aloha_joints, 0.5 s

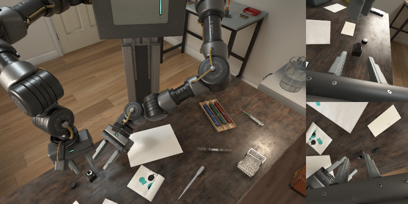R joints 88 27 -101 80 -69 1 -57, 611 -206 123, 9 13 -99, 34 -93 -9, 36. L joints 63 0 -115 80 11 -40 -97, 554 -172 45, 62 -63 -47, -71 -70 0, 50. Torso joints 733. Base. Camera 932 -19 707, -70 6 -71, 8 100 0
[1.093, 0.007, -2.004, 1.396, 0.193, -0.696, -1.698, 0.46, 1.540, 0.472, -1.756, 1.390, -1.208, 0.015, -0.995, 0.33, 0.733, 0.000, 0.000, 0.000]

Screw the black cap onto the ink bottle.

[1.091, 0.006, -2.007, 1.390, 0.197, -0.691, -1.700, 0.46, 1.614, 0.445, -1.989, 1.260, -1.167, 0.158, -1.782, 0.33, 0.734, 0.000, 0.000, 0.000]
